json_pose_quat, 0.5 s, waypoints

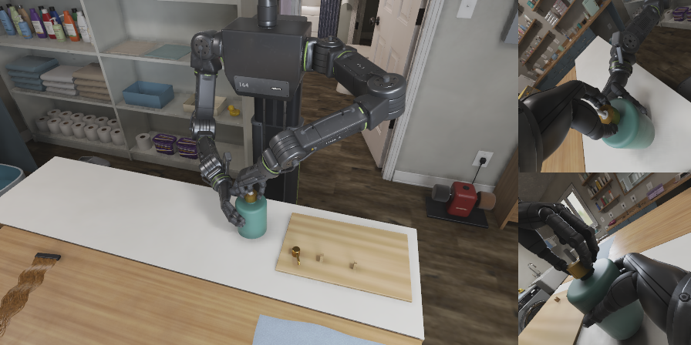R 514 83 78, 11 96 -24, 99 -11 0, 81, tips 12 -9 104, 17 91 103, 3 88 106, -11 89 102, -24 82 88. L 514 89 136, 0 0 -100, -4 100 0, 31, tips 13 -18 105, 20 -61 105, 5 -62 106, -8 -35 47, -18 -35 43. Base. Camera 1162 325 755, -75 -24 -62, -30 95 -1
{"right": {"position": [0.514, 0.083, 0.078], "rotation": [0.410, -0.587, -0.525, -0.460], "gripper": 0.081, "thumb": [0.012, -0.009, 0.104], "index": [0.017, 0.091, 0.103], "middle": [0.003, 0.088, 0.106], "ring": [-0.011, 0.089, 0.102], "little": [-0.024, 0.082, 0.088]}, "left": {"position": [0.514, 0.089, 0.136], "rotation": [0.000, 0.020, -1.000, 0.002], "gripper": 0.031, "thumb": [0.013, -0.018, 0.105], "index": [0.020, -0.061, 0.105], "middle": [0.005, -0.062, 0.106], "ring": [-0.008, -0.035, 0.047], "little": [-0.018, -0.035, 0.043]}, "base": [0.000, 0.000, 0.000]}

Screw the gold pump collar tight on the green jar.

{"right": {"position": [0.515, 0.084, 0.078], "rotation": [0.410, -0.587, -0.526, -0.459], "gripper": 0.070, "thumb": [0.013, 0.025, 0.106], "index": [0.017, 0.076, 0.107], "middle": [0.003, 0.076, 0.107], "ring": [-0.010, 0.085, 0.103]}, "left": {"position": [0.514, 0.090, 0.135], "rotation": [0.004, 0.418, -0.909, -0.004], "gripper": 0.039, "thumb": [0.012, -0.014, 0.105], "index": [0.020, -0.067, 0.105], "middle": [0.005, -0.066, 0.105], "little": [-0.018, -0.034, 0.043]}}
